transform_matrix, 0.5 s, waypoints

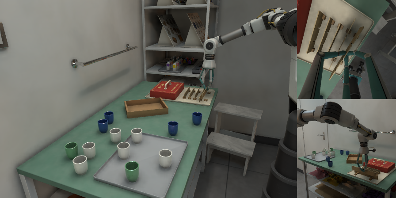R 325 -637 63, 0 0 -100, -98 19 0, 0, tips 0 -8 197, 2 2 198, -5 3 197. Base. Camera 377 787 548, 23 -90 -37, -97 -24 -3
matrix: -0.187 -0.982 0.004 0.325 -0.982 0.187 -0.004 -0.637 0.003 -0.004 -1.000 0.063; gripper: 0.000; thumb: 0.000 -0.008 0.197; index: 0.002 0.002 0.198; middle: -0.005 0.003 0.197
base: 0.000 0.000 0.000

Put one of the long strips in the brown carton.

matrix: -0.575 -0.818 -0.002 0.475 -0.818 0.575 0.000 -0.502 0.002 0.002 -1.000 0.095; gripper: 0.029; thumb: 0.000 0.012 0.189; index: -0.025 -0.014 0.183; middle: 0.020 -0.011 0.183
